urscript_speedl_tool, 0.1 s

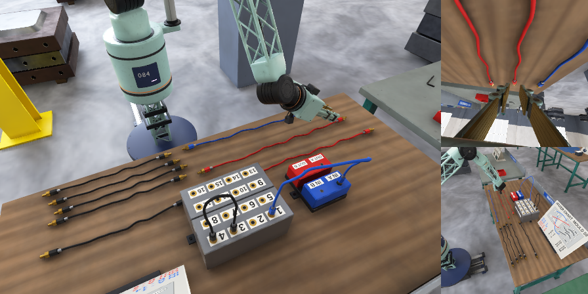R 402 654 768, 74 58 34, -42 0 91, 30. Base. Camera 721, -2 73 68, 100 3 0

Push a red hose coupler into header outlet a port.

speedl(in_tool([-0.002, -0.001, 0.017, 0.00, 0.00, 0.00]), a=5)
rq_move(212)
set_base([0.000, 0.000, 0.00])
